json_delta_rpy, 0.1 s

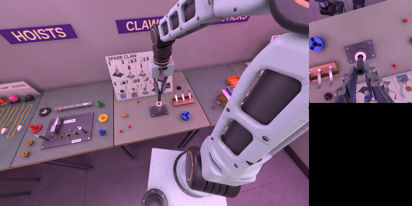R 383 158 1063, 0 0 -100, -32 95 0, 17. Camera -9 143 1520, 56 6 -83, 11 -99 0

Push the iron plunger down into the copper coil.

{"arm": {"position": {"x": 0.1, "y": 0.1, "z": -11.7}, "grip": 0.06}}
